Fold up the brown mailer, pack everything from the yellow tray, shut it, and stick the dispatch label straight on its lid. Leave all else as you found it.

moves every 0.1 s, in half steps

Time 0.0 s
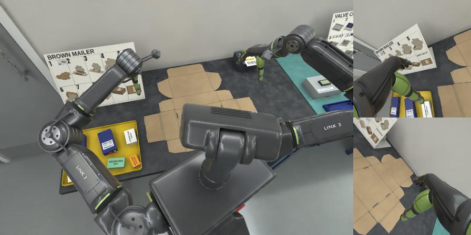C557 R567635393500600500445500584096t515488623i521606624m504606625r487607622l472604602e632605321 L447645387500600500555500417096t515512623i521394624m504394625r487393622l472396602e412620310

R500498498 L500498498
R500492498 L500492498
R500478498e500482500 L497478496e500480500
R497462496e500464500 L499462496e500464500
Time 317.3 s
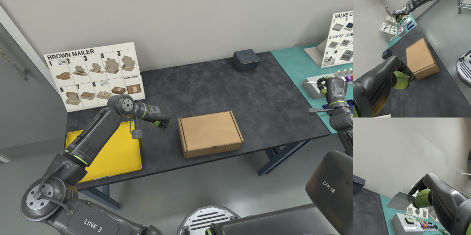C557 R654655398510553584506415553000t515541623i517551625m506545563r490543556l478542551e662668272 L481660343509600503406509466000t508453622i518456623m506455563r490457556l478458551e424614268

hold
hold
hold
hold
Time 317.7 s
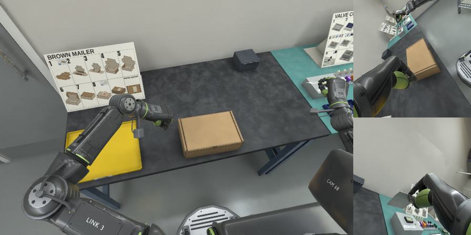C557 R655656398510553584507415553000t515541623i517551625m506545563r490543556l478542551e662668271 L483660343508600503406509466000t508453622i518456623m506455563r490457556l478458551e424614268

hold
R496496499
hold
hold
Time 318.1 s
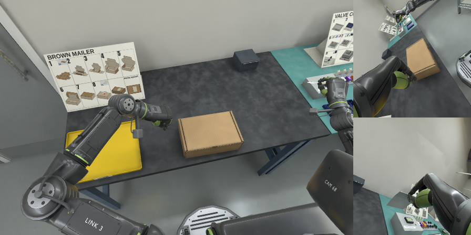C557 R654656398510553584507415553000t515541623i517551625m506545563r490543556l478542551e662668272 L482660343509600503406509466000t508453622i518456623m506455563r490457556l478458551e424614268

hold
R463496482500498502500 L528510524
R423494466499496504500t504511496 L556522547
R404496461499494504500 L571528559
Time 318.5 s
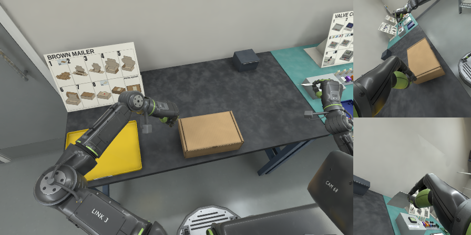C557 R644655393508554584507416553000t515541623i517551625m506545563r490543556l478542551e660670270 L490663350509600503406509466000t508453622i518456623m506455563r490457556l478458551e427615275

R407496463499494504500 L569528560
R408496460499494504500e480520491 L569526560e552506572
R408494458499494504500 L564524554
R408494458499492504500 L542512532
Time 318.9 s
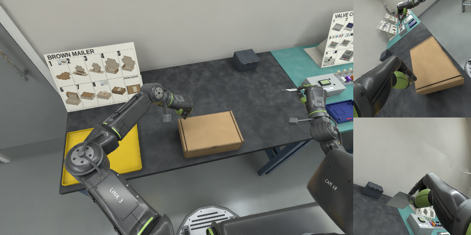C557 R624656385502555584508417555000t515541623i517551625m506545563r490543556l478542551e655675268 L504669362509600503406509466000t508453622i518456623m506455563r490457556l478458551e437617290

R406494461499492504500 L514504510
R404492459498494502500 L498498498
R402492459498494502500e457528507
R404496461499492504500e455528507 L497498496500500500500
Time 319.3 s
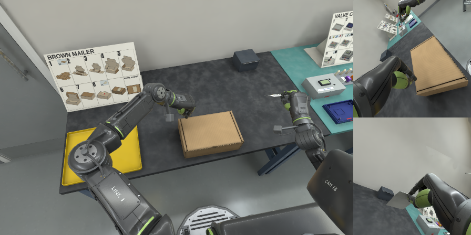C557 R604655377497556583507417556000t515541623i517551625m506545563r490543556l478542551e646682268 L504669363509600503406509466000t508453622i518456623m506455563r490457556l478458551e439617291

R407496463499492504500e446530507
R406496461499494504500e440530506
R406494459499494504500
R406494459499494504500
